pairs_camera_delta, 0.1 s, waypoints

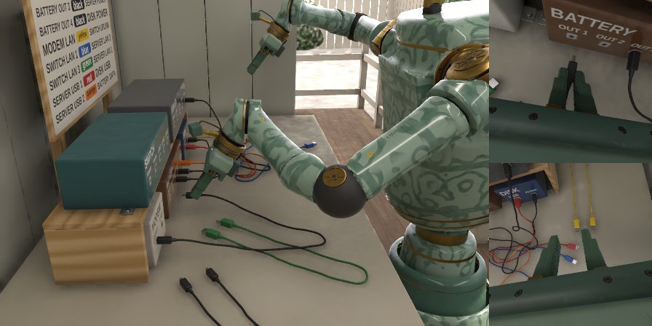R 22 -292 1414, -58 76 30, -1 -38 93, 31. L -108 65 1036, -55 78 31, -1 -38 93, 11. Base. Camera 1324, -2 -92 -39

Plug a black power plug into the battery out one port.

R: position x=+0 y=+0 z=+0 rotation rx=+0.0 ry=+0.1 rz=+0.0 | L: position x=-16 y=+4 z=-8 rotation rx=+0.0 ry=+0.0 rz=-0.1 grip=-11 | base forward=+0 left=+0 turn_left=+0.0
